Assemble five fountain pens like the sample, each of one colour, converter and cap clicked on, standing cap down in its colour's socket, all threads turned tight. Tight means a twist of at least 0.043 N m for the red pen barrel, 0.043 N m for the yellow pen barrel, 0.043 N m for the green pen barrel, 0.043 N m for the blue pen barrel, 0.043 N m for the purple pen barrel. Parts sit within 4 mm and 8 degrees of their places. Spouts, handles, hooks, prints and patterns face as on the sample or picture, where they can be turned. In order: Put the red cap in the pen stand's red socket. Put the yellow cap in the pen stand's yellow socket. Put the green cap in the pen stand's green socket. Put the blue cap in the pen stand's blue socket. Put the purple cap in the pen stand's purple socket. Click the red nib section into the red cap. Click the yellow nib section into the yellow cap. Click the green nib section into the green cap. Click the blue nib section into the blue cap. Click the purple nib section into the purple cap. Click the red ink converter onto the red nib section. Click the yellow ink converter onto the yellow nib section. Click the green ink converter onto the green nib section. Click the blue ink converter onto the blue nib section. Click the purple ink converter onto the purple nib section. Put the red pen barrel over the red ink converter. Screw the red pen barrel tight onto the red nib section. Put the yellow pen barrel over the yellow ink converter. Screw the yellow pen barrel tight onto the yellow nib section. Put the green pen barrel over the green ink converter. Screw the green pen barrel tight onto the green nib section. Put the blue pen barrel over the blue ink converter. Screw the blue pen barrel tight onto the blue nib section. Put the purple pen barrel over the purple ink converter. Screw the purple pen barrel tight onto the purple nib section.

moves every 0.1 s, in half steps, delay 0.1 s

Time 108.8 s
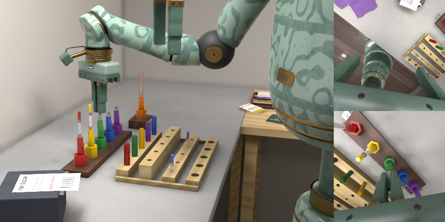C516 R459580528499600500428500569007e531539519 L501527440500600500479500598110e517480371

R501498502
hold
hold
hold
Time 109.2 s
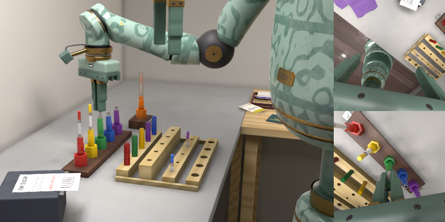C516 R459580528499600500428500569007e530538519 L501527440500600500479500598110e517480371

R502512499
R502522499
R500516500
hold
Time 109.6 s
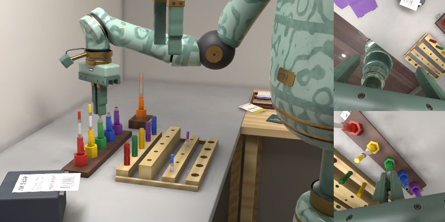C516 R459583528499600500428500570007e531539517 L501527440500600500479500598110e517480371

hold
R503502501500500500517
hold
hold
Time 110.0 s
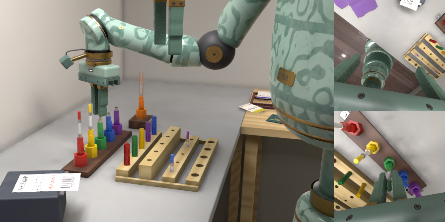C516 R459583528499600500428500570024e531539517 L501527440499600500479500598110e517480371

R500498500
R500496500
R500486500
R500472500
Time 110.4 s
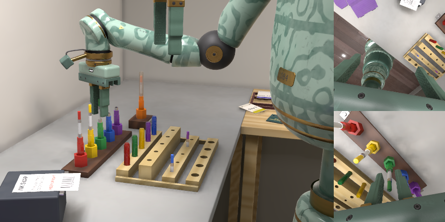C516 R459582528499600500428500570024e531539518 L501527440500600500479500598110e517480371

R500450500
R505434497e497488546
R525436479e513494553
R547450458e530502547
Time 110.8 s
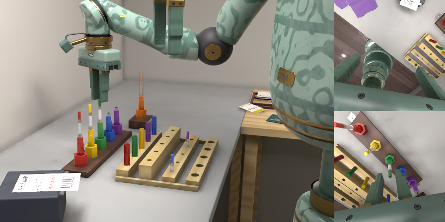C516 R461570527499600500428499570024e531537526 L501527440500600500479500598110e517480371

R565476441e546512531
R575502430e555522512
R580518427
R579524428
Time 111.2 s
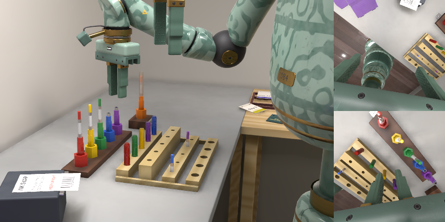C516 R476568513499600500428499569024e542541529 L501527440500600500479500598110e517480371

R577530429
R577534429
R575538430e573524450
R573542434
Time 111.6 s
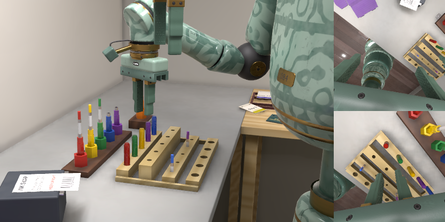C516 R493576499499600500428499569024e557547520 L501527440500600500479500598110e517480371

R568550439
R561558446e584506414
R539570463e564498432
R517578485e536496467
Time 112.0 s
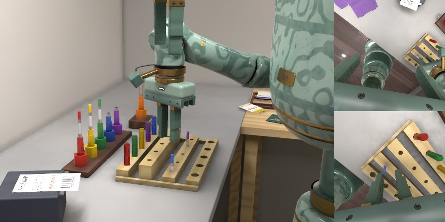C516 R504586488499600499428500569024e571549507 L501527440500600500479500598110e517480371

R505572497e516498495
R500558500e507500508
R500540500e503500505
R501524502
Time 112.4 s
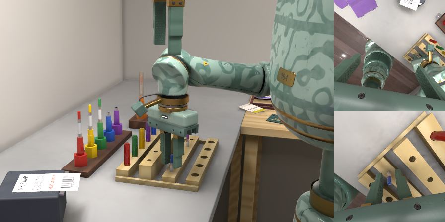C516 R505601487500600500428500570024e576549504 L501527440500600500479500598110e517480371

R501512502
hold
hold
hold
R500498500500500500476
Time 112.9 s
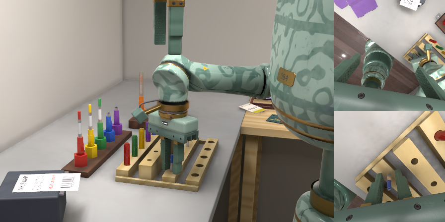C516 R505603487499600500428500570024e576548503 L501527440499600500479500598110e517480371

hold
hold
hold
R502494499
R502482499
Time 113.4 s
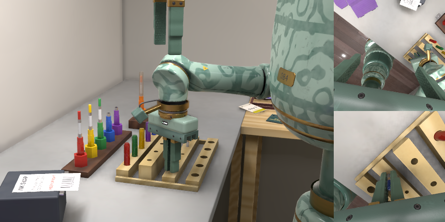C516 R505603487499600500428500570007e576549504 L501527440499600500479500598110e517480371

R500464500
R499444503
R487436517e471502545
R465444546e450500562
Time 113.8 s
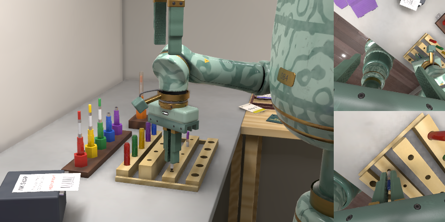C516 R505595487499600500428500570007e576549506 L501527440499600500479500598110e517480371

R448456570e439496566
R442466578e440492560
R441472581e443488552
R441474581e446486546
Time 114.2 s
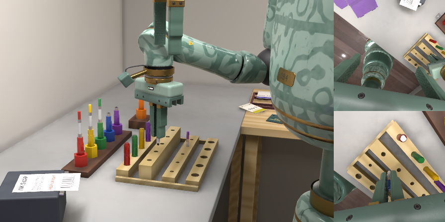C516 R495585500500600499428500569007e564548519 L501527440499600500479500598110e517480371

R441476581e446484543
R441478581e446480539
R439480582e448478533
R439480582e447476529
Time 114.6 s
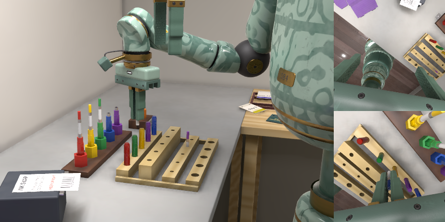C516 R482581517500600499428500569007e552544528 L501527440499600500479500598110e517480371

R443484577e449476523
R448486573e451478515
R455492561e456484500
R464496549e463486492
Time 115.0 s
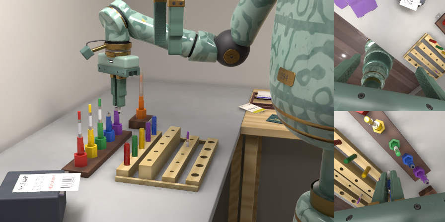C516 R468577536500600499428500569007e538538533 L501527440499600500479500598110e517480371

R475500536e472490491
R484504524e482496490
R491506512e491500489
hold
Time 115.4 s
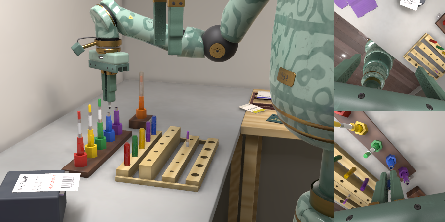C516 R463577543500600499428500569007e533537531 L501527440499600500479500598110e517480371

hold
R502500499
hold
R502504499
R502510499
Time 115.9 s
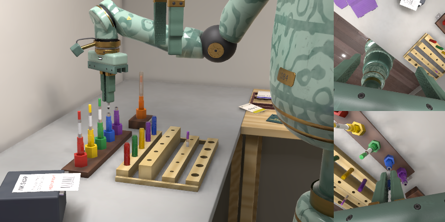C516 R463578543499600500428500569007e533537531 L501527440499600500479500598110e517480371

R502512499
R500510500
R500508500
R500508500
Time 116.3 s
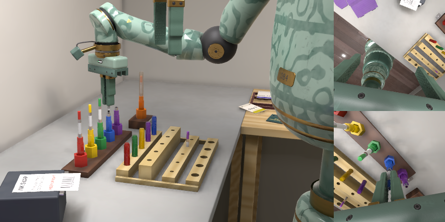C516 R463580543499600500428500569007e533537529 L501527440499600500479500598110e517480371

R501506502
hold
R502500499
hold
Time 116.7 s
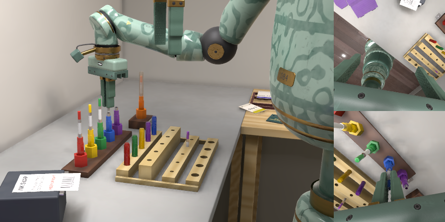C516 R463581543499600500428500570007e533538529 L501527440499600500479500598110e517480371

hold
hold
R500502500
R500508500e497502488
R502514499e497506479
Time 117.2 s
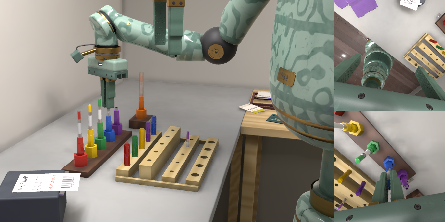C516 R463581543499600500428500569007e533538528 L501527440499600500479500598110e517480371

R503520498e498508478
R504528500
R504532500501500497500
R504532500
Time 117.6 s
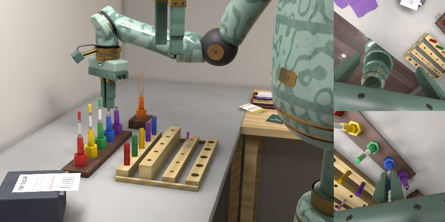C516 R463582543498600500428499570007e533538526 L502527440499600500479500598110e517480371

R504528500
R503514501
R503502501
R500490500
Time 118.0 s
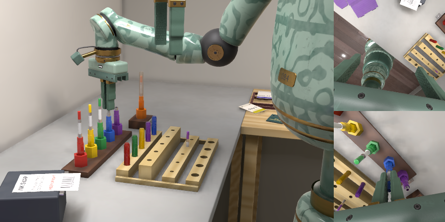C516 R463583543499600500428499570007e533539525 L501527440499600500479500598110e517480371

R500478500
R500480500
hold
R500498500
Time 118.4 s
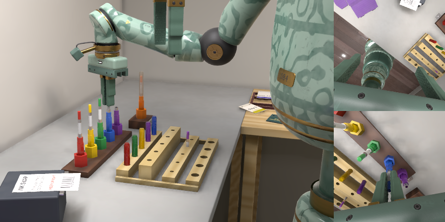C516 R463580543500600500428500570007e533538527 L501527440499600500479500598110e517480371

hold
R500500500
R500510500
R502518499
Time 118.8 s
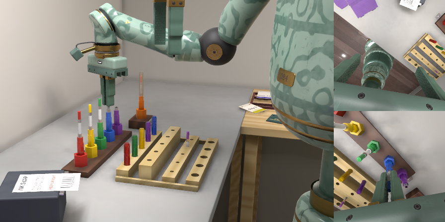C516 R463580543500600500428500570007e533538527 L501527440499600500479500598110e517480371

R502514499
hold
hold
hold
R500500500500500500517
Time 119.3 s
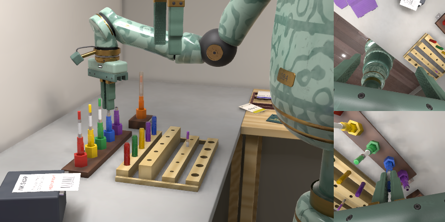C516 R463583543500600500428500570007e533538525 L501527440499600500479500598110e517480371

hold
hold
hold
R501492502
R501480502
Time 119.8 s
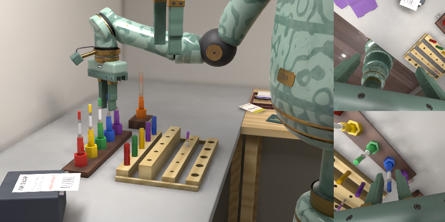C516 R463583543500600500428500570024e533538525 L501527440499600500479500598110e517480371

R500460500
R502436499e499484542
R520432495e516488555
R554448485e547498556
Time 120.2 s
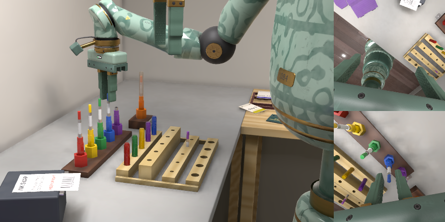C516 R463572543499600501428499570024e534536533 L501527440500600500479500598110e517480371

R581474476e572512544
R597500471e589522522
R603522470e598528501
R603534470e602530484
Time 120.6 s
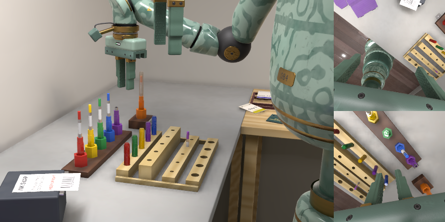C516 R480569538499600501428499569024e551540538 L501527440500600500479500598110e517480371

R601540471e604528467
R599544472e604524448
R598550473e603520430
R593558473e599514416
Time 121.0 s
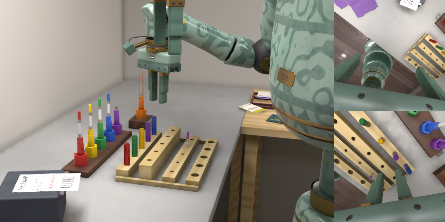C516 R499576533499600500428499569024e568545532 L501527440500600500479500598110e517480371

R576566479500500500500e579508410
R548574488e549504413
R525576492e519502429
R510568497e504500456
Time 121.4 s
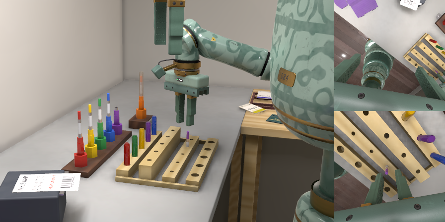C516 R514590529499600500428499569024e585547513 L501527440499600500479500598110e517480371

R502552499e500500484
R500534500e500500500
R500518500e502500503
R500506500
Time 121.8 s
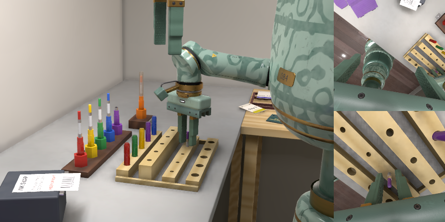C516 R515602528499600500428499570024e586547508 L501527440499600500479500598110e517480371

hold
hold
R502500499500500500476
hold
